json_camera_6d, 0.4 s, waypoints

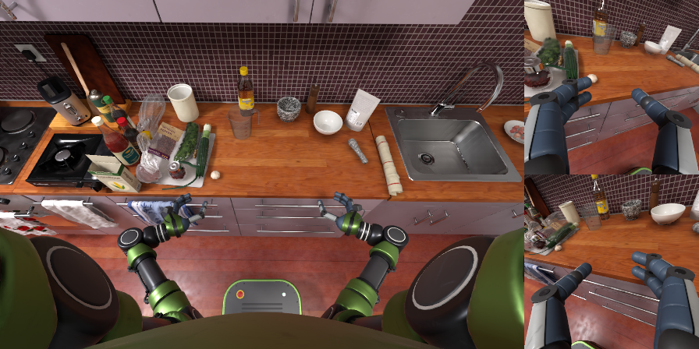R 249 95 842, -41 -59 70, 91 -26 31, 56, tips 0 -37 145, 12 36 146, -12 36 146. L -247 101 844, 40 -59 70, 92 26 -30, 56, tips 0 37 145, 12 -36 147, -12 -36 146. Base. Head 0 60. Camera 1829, 0 -50 -87
{"right": {"position": [0.249, 0.095, 0.842], "rotation": [-0.002, -0.766, -0.643, 0.912, -0.265, 0.312], "gripper": 0.056, "thumb": [0.000, -0.037, 0.145], "index": [0.012, 0.036, 0.146], "middle": [-0.012, 0.036, 0.146]}, "left": {"position": [-0.247, 0.101, 0.844], "rotation": [0.002, -0.761, -0.649, 0.916, 0.261, -0.303], "gripper": 0.056, "thumb": [0.000, 0.037, 0.145], "index": [0.012, -0.036, 0.147], "middle": [-0.012, -0.036, 0.146]}, "base": [0.000, 0.000, 0.000], "head": [0.000, 1.050]}

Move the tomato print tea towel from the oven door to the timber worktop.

{"right": {"position": [0.249, 0.096, 0.842], "rotation": [-0.001, -0.766, -0.643, 0.912, -0.264, 0.313], "gripper": 0.057, "thumb": [0.000, -0.038, 0.145], "index": [0.012, 0.036, 0.146], "middle": [-0.012, 0.037, 0.146]}, "left": {"position": [-0.247, 0.101, 0.844], "rotation": [0.003, -0.761, -0.649, 0.917, 0.261, -0.303], "gripper": 0.057, "thumb": [0.000, 0.038, 0.145], "index": [0.012, -0.036, 0.147], "middle": [-0.012, -0.036, 0.146]}, "base": [-0.034, 0.067, 0.002], "head": [0.001, 1.049]}
